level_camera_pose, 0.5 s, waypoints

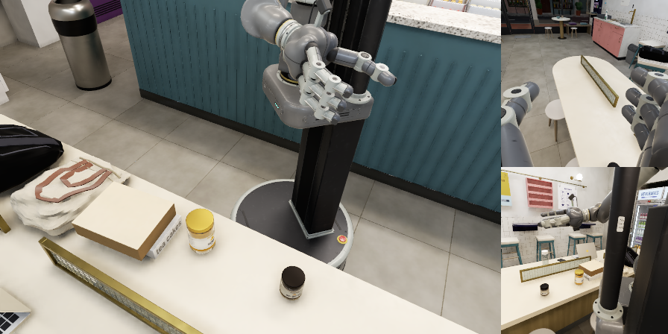R 208 315 557, 63 19 -76, -77 -1 -64, 122, tips 0 -76 176, 30 70 178, 0 70 178, -30 70 178. Camera 1574, 2 68 73, 100 -2 0
R552579389563519424423499436122t500500500i500500500m500500500r500500500

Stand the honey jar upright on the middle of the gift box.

R528592387539539417408510462114t500506499i500497500m500497500r500497500
